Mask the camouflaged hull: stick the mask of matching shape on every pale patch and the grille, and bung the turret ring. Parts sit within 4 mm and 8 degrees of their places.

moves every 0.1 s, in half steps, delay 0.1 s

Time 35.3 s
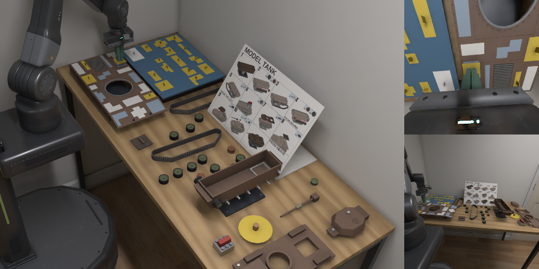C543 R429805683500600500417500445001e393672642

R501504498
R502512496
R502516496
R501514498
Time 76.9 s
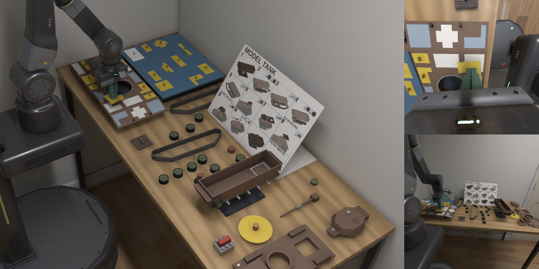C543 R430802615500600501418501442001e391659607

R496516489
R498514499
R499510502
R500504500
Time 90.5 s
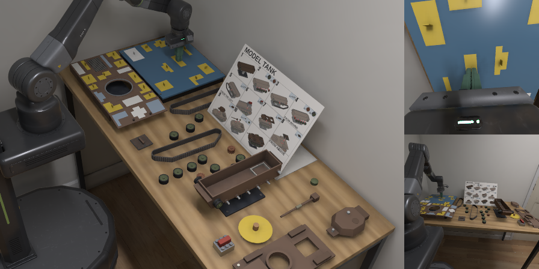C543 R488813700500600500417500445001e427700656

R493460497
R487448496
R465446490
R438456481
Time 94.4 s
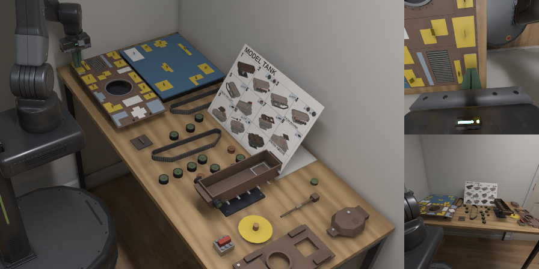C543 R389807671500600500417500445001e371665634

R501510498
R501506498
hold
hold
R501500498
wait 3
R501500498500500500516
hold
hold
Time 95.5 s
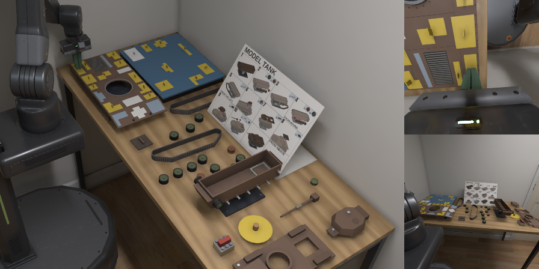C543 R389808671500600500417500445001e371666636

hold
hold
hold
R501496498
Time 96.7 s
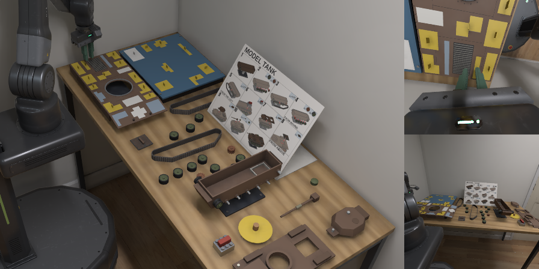C543 R401801681500600500437500423017e376665634

R608500581500424500500
R606500580501424498500
R606500580501426498500
R606500580501426498500
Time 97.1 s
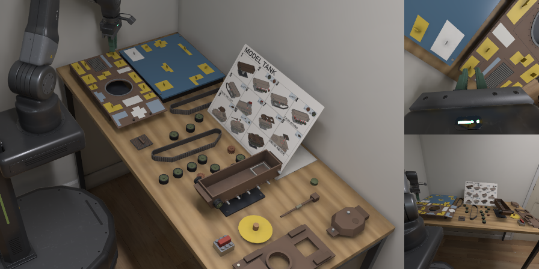C543 R424801699500600500487500401017e388673646

R606500580500424500500
R599504575502428501500
R585514563503438499500
R564522547501454498500
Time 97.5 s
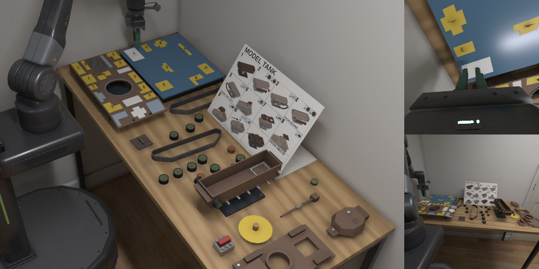C543 R446803716499600500539500408017e400684657

R537528529501472498500
R516532512501486498500
R504532502
R501526498
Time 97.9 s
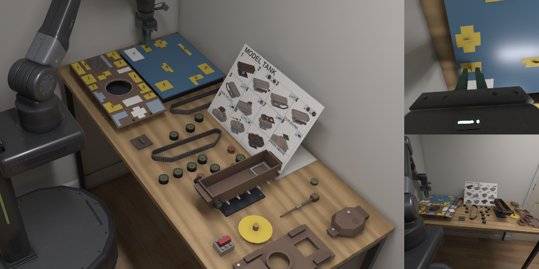C543 R453810721500600500555499417017e407694665

R499520497
R499512497
hold
hold
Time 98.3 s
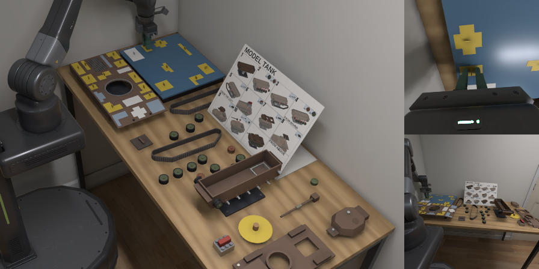C543 R453813721500600500555499417017e407696666

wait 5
R500498496502500501483
hold
hold
hold
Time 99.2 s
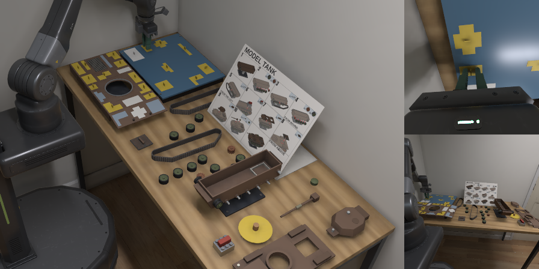C543 R453813721500600500555500417017e407695666

R499498497
hold
R499492497
R498480499
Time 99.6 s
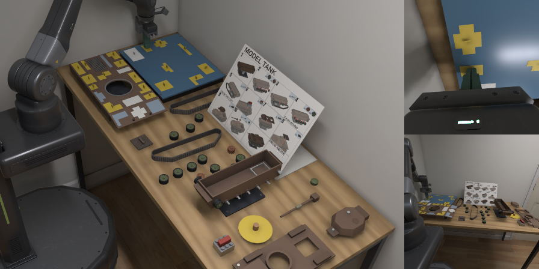C543 R453813721500600500555500417001e407695666

R497466496500498500500
R494452488500492500500
R489446472500478500500
R481452447500452500500
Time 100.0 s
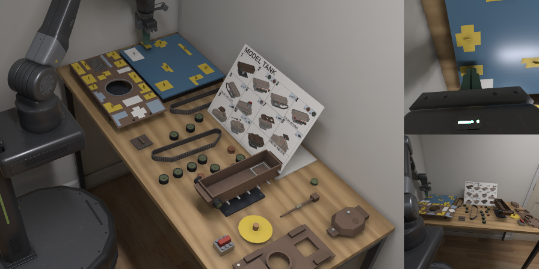C543 R452805720500600500559500419001e405689661

R471468422500428500500
R463484402500412500500
R457494391500402500500
R457498386500396500500
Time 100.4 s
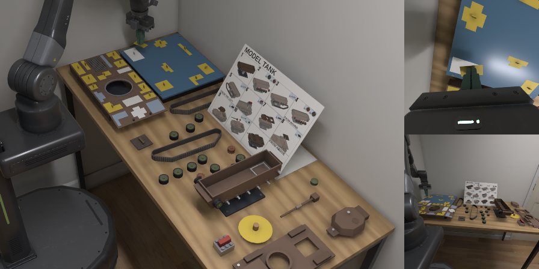C543 R446800703500600501592500462001e400677648

R458500389498398499500
R460502394498404499500
R465506407500416500500
R475510432500438500500
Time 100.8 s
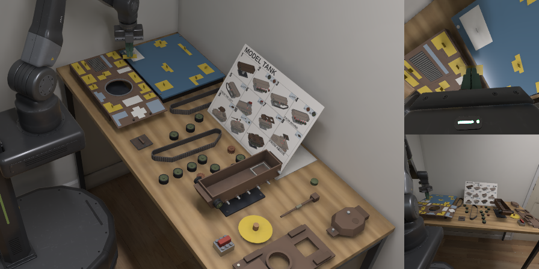C543 R438800682500600500597500526001e396671639

R484514459497462501500
R493516483497482501500
R498514495
R499510497
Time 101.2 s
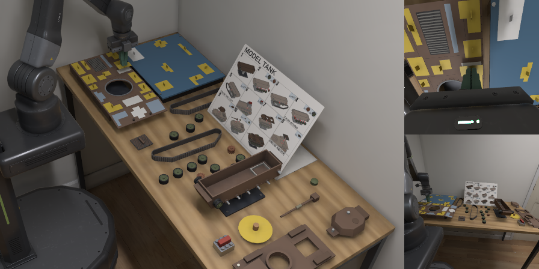C543 R434803672500600500584500555001e395669636

R499506497
hold
hold
hold
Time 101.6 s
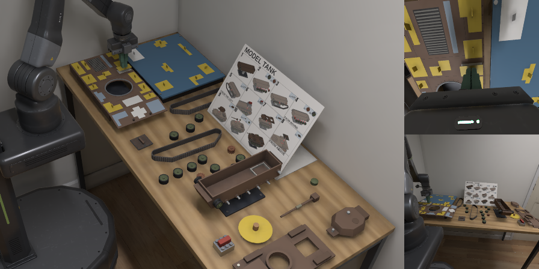C543 R434805672500600500583500555001e396670637

R499506502
R499512502
R499514502
R498514499
R499510497
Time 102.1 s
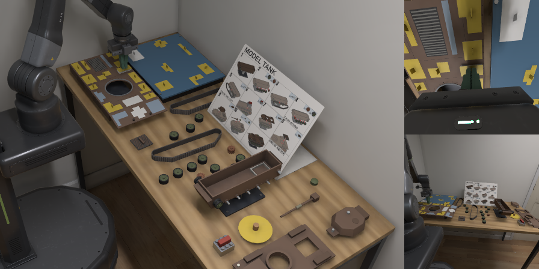C543 R434807673500600500584500555001e397671639

R499506497
hold
hold
R501500498
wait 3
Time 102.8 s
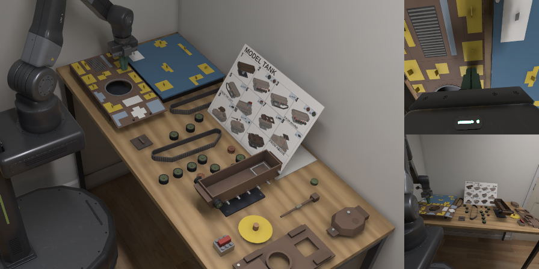C543 R434808673500600500584500555001e397671640

hold
hold
hold
hold
R499500497500500500516
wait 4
R500500500
R500498500
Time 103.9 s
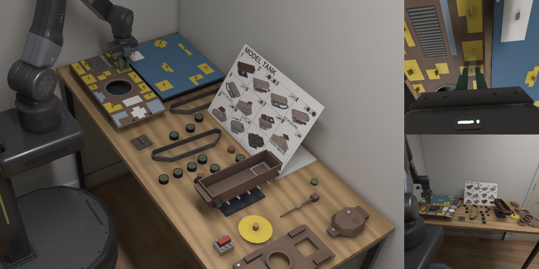C543 R434808673500600500584500555017e397671640

R498492499
R500482500
R504474506
R511470519
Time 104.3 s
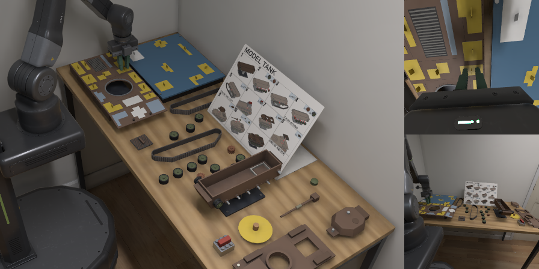C543 R434806673500600500584500555017e396670638

R527474546
R544482575
R557492598
R562496610
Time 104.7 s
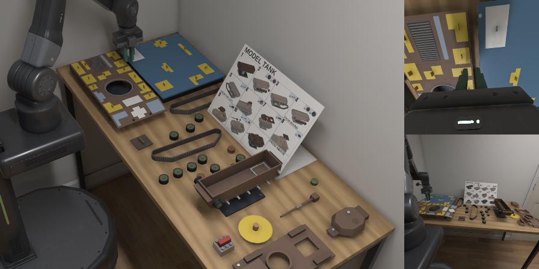C543 R441801685500600500584501555017e399674644

R564500615
R567500614
R567500614
R564504611
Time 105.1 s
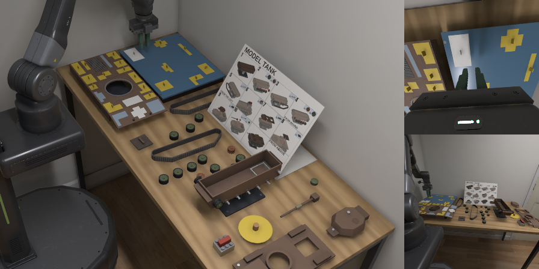C543 R454801707499600499584501555017e406684654

R555512598
R545520577
R527526546
R513532519
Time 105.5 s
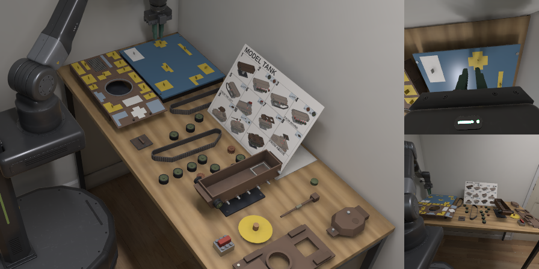C543 R466804728499600499584501555017e413701667

R505532504
R502528501
R499522497
R499514497
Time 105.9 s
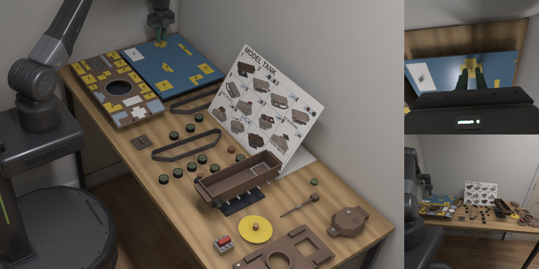C543 R467812731500600499584501555017e415707671

hold
hold
R499498497501500498483
R499498497
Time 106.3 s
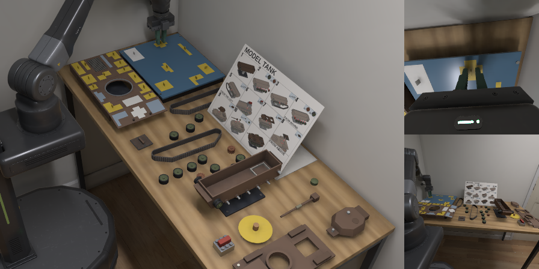C543 R467813731500600500584501555017e415707671

hold
hold
hold
hold
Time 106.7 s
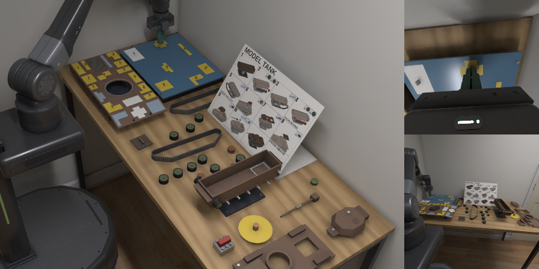C543 R467813731500600500584500555001e415707671

hold
R499488497
R497476496
R497460492
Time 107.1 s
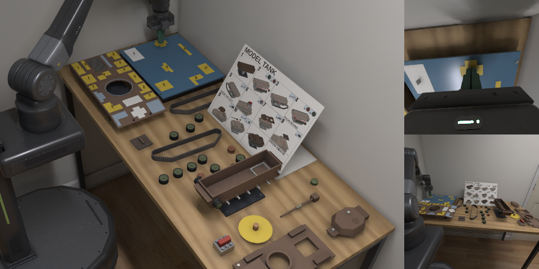C543 R467812731500600500584500555001e415707671

R497446483502500501500
R495446460
R494456430503500504500
R491472403503500504500
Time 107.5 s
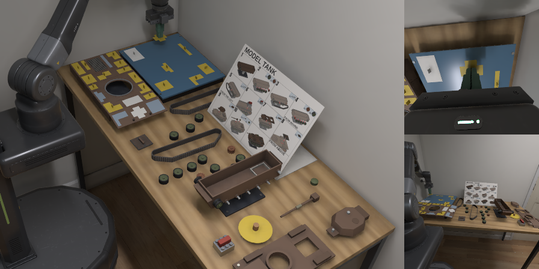C543 R466802726500600501583500555001e413699666

R489488386505500503500
R486496378505500503500
R486498373505500504500
R486498373505500504500
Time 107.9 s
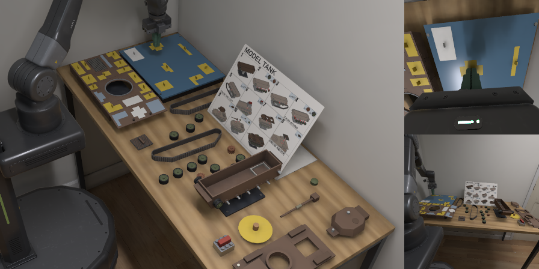C543 R464800698497600505583500555001e411682648

R486498373505500504500
R486498373503500504500
R486500373503500504500
R485500375505500503500
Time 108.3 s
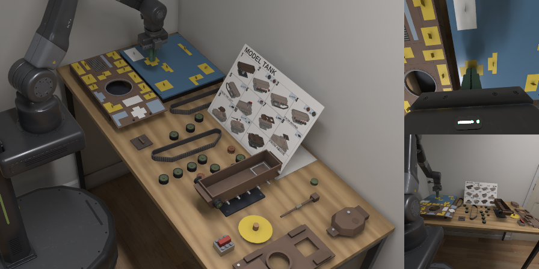C543 R461800674495600508583500555001e411675637

R487498376505500503500
R487498376503500504500
R487500376503500504500
R485500375505500504500
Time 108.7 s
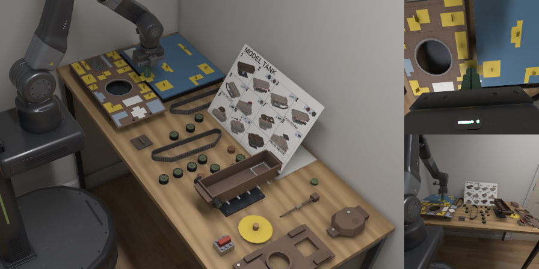C543 R459800648492599512584500555001e410669622

R486498373
R486500378503500504500
R486506387503500504500
R491512409504500502500
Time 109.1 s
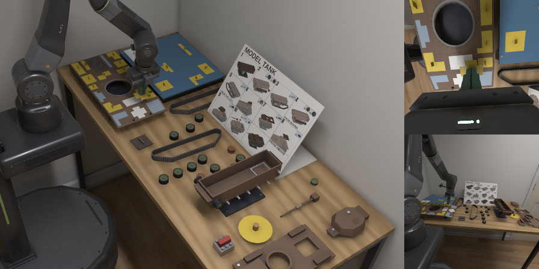C543 R456800622490598516584500555001e410665609

R493518437
R497522465499500502500
R498522486
R499518497
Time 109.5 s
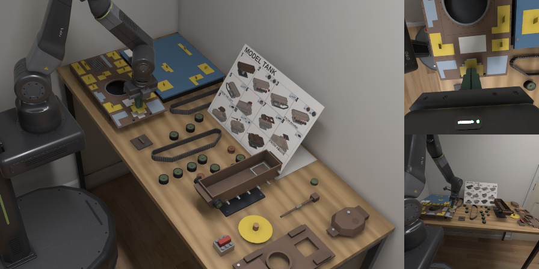C543 R454804610488598517584500555001e414666603

R498514499
hold
hold
R499500502
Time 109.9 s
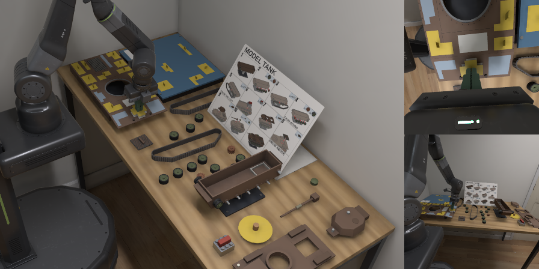C543 R454807609488598517584500555001e417667604

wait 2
R498498499
hold
R497500501
hold
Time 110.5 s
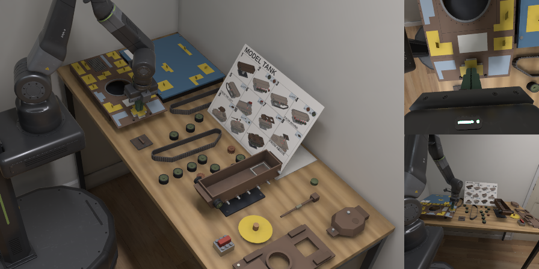C543 R454807609488598517584500555001e417667604

hold
hold
R496504503
R497512505
R498514504
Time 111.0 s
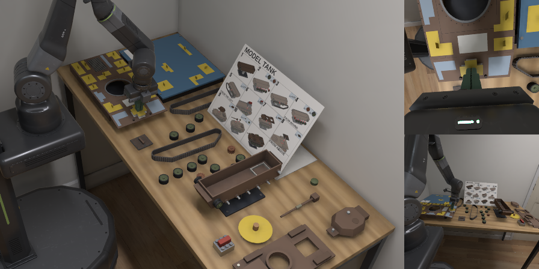C543 R454808610488598517584501555001e418668604

R499514502
R497510501
R496506503
hold
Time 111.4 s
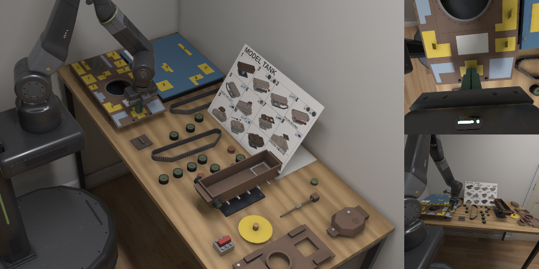C543 R454810610488598517584501555001e420669605

hold
R498500499
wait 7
R498500499500500500516
R497500501
R497502501
hold
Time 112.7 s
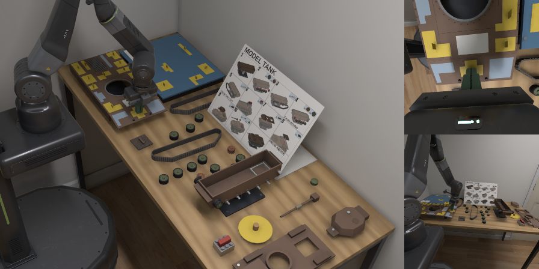C543 R454810610489598517584500555006e420669605

hold
hold
R499496502
R499488502
R499478502
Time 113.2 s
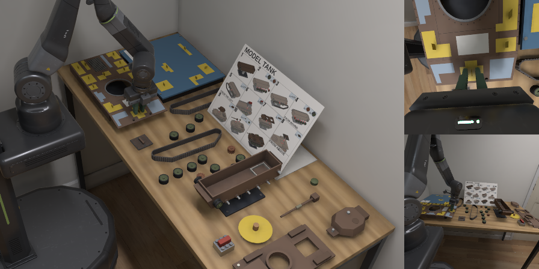C543 R454810611488598517584500555017e420669605

R504468506499500497500
R515464516
R535468539496500498500
R555476562495500497500
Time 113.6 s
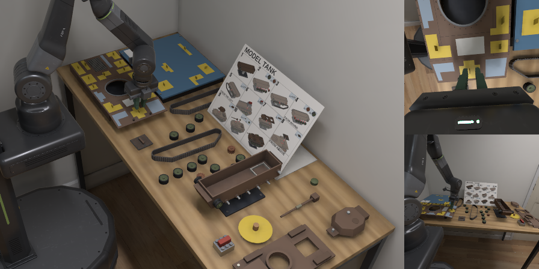C543 R456804613490598516584500555017e414666606

R573488584493500497500
R581496595494500495500
R585500599492500494500
R585500596492500494500
